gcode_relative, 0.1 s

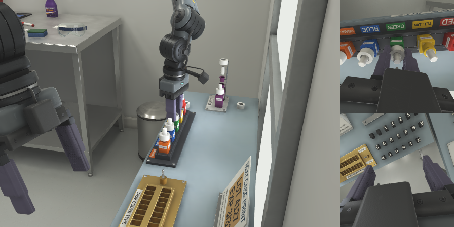R 380 -274 271, 34 0 -94, 0 -100 0, 94. L 251 315 78, 0 0 -100, 0 100 0, 27. Base. Camera 713 -544 586, -43 78 -46, 87 49 1

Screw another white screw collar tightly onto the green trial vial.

T2 G91 G1 X0.0 Y0.0 Z0.0 A0.1 B0.1 C-11.9 S14.9
